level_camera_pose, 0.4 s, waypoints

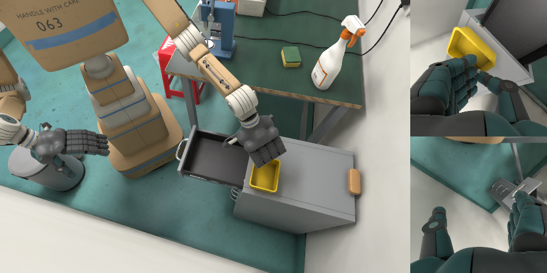R -499 743 314, 47 88 -1, 77 -41 49, 156, tips 0 -96 181, 43 93 184, 14 93 184, -14 93 184, -43 93 184. L 184 739 316, 39 88 -27, -33 40 86, 0, tips 0 7 178, 43 -14 182, 14 -14 183, -14 -14 182, -43 -14 182. Camera 1448, -5 88 47, 100 5 0
R375686328547588499577459549156t500500500i500500500m500500500r500500500l500500500 L546685329539588473467540586000t500500500i500500500m500500500r500500500l500500500

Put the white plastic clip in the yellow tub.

L547686318538586467498537593000t500497499i500501500m500501500r500501500l500501500
